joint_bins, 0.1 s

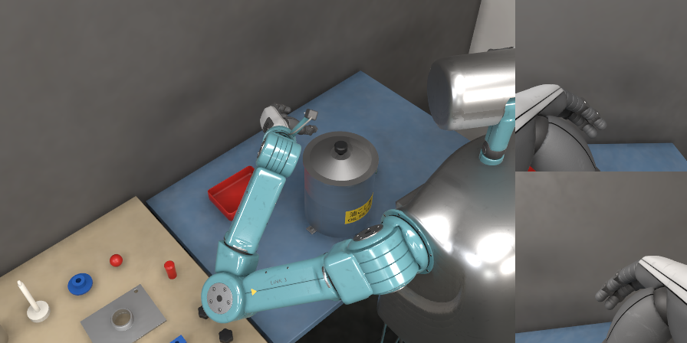R joints -5 25 59 123 93 -78 14, 372 -406 291, 43 74 -52, 90 -29 32, 64, tips 15 7 124, 21 86 126, 4 86 125. L joints 50 43 -21 137 55 -78 91, 465 111 379, 15 -81 -57, -98 -18 -1, 64, tips 15 -7 124, 21 -86 126, 4 -86 125. Torso joints 295. Base. Camera -305 686 1283, 58 -34 -74, -57 -82 -6

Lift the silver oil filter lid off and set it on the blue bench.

132 136 116 130 127 126 135 117 128 130 128 128 125 128 128 125 128 126 124 117 128 120 128 122 144 128 135 128 128 124 128 128 125 128 128 128 128 128
